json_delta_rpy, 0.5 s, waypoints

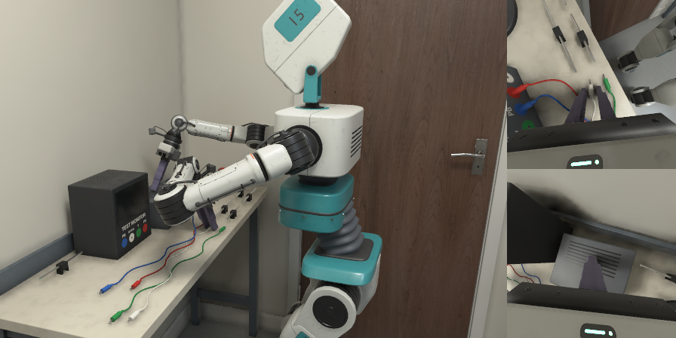R 662 0 118, 19 41 -89, 35 -88 -33, 0. L 412 21 16, -7 -41 -91, -99 17 0, 24. Base. Camera -253 1155 561, 39 -89 -25, -91 -41 1

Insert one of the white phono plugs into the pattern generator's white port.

{"right": {"position": {"x": -2.0, "y": -3.2, "z": -9.7}, "rotation": {"roll": -0.7, "pitch": 1.0, "yaw": -0.1}}, "left": {"position": {"x": 0.1, "y": -0.1, "z": -2.0}, "rotation": {"roll": 0.3, "pitch": 0.4, "yaw": 0.0}, "grip": 0.00}}
